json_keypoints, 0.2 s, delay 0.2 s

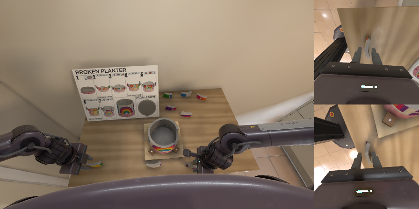R 223 -190 46, 3 11 -99, 97 -23 0, 30. L 269 291 63, -1 -14 -99, 99 -11 0, 30. Base. Camera 125 -5 702, 57 -5 -82, -8 -100 0
{"right": {"points": [219.7, -203.2, 165.3, 198.5, -184.6, 46.0, 247.1, -196.1, 46.1]}, "left": {"points": [270.5, 308.3, 181.8, 293.9, 288.1, 63.1, 244.0, 293.6, 63.0]}, "base": [0.0, 0.0, 0.000]}

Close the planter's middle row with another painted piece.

{"right": {"points": [220.7, -200.9, 144.3, 214.2, -185.5, 25.1, 233.7, -190.1, 25.1]}, "left": {"points": [270.9, 308.6, 181.6, 294.3, 288.3, 63.0, 244.4, 293.8, 62.8]}, "base": [0.1, 0.0, 0.000]}
